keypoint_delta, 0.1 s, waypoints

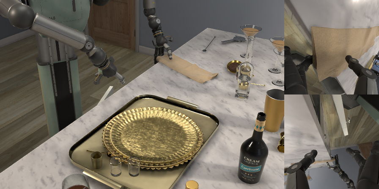R -133 806 1541, 28 78 55, -83 -9 55, 78, tips 0 -49 145, 23 103 129, 0 47 147, -23 102 129. L 151 866 1914, 31 79 -53, 40 -61 -68, 71, tips 0 47 145, 23 -103 129, 0 -41 147, -23 -103 129. Camera 861, 0 50 86, 100 0 0

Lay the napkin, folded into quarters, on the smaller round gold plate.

R499501501505500497498499503t500500500i500500500m500500500r500500500 L497497503498506509505493492t500494500i500500500m500506500r500501500
